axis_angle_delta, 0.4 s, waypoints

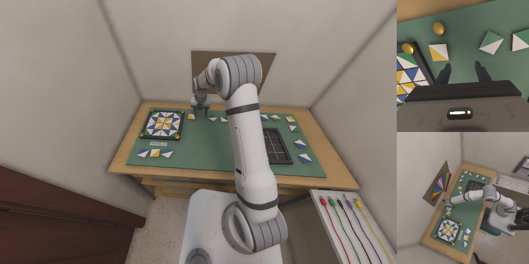R 609 248 74, 0 -1 -100, 0 -100 1, 58. Base. Camera -2 162 672, 61 10 -78, 16 -99 0

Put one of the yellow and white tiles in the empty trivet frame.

position: 2.5 6.6 -1.2; rotation: 0.18 -0.12 -0.98 1.9
base: 0.0 0.0 0.0
